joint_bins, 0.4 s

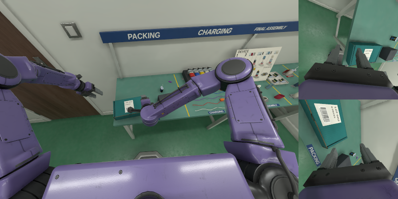R joints 104 15 56 123 6 88 4, 461 7 190, 76 12 -64, 63 9 77, 70. L joints 128 19 -9 88 43 -45 155, 562 338 162, 19 -35 -92, 12 -92 37, 50. Torso joints 839. Base. Camera 120 -5 742, 54 -3 -84, -6 -100 0

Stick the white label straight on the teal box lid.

128 128 128 128 128 128 128 191 128 128 128 129 128 128 128 136 128 128 128 128
